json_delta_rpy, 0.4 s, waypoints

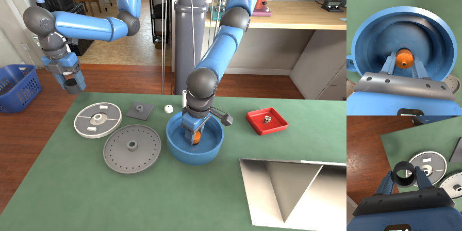R 406 -442 118, 0 0 -100, 0 100 0, 58. L 554 14 36, 0 0 -100, 80 -61 0, 43. Base. Camera 915 -42 524, -68 -3 -73, -5 100 1

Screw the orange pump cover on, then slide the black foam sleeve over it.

{"right": {"position": {"x": -0.1, "y": 0.2, "z": 0.1}, "rotation": {"roll": 0.0, "pitch": -0.1, "yaw": 0.0}, "grip": 0.53}, "left": {"position": {"x": -0.9, "y": 0.3, "z": -0.3}, "rotation": {"roll": 0.1, "pitch": -0.4, "yaw": -38.4}, "grip": 0.35}}
